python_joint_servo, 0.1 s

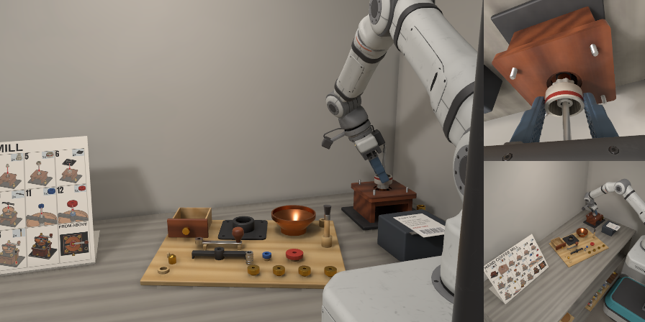R joints 8 54 76 -32 59 -61, 677 -189 122, -14 -45 -88, 95 -30 1, 44. Torso joints 512. Base. Camera -391 449 488, 94 -23 -26, -25 -97 -3
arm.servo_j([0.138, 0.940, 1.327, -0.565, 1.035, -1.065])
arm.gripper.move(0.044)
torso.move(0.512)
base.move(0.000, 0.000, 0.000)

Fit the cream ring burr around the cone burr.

arm.servo_j([0.134, 0.956, 1.325, -0.582, 1.029, -1.045])
arm.gripper.move(0.038)
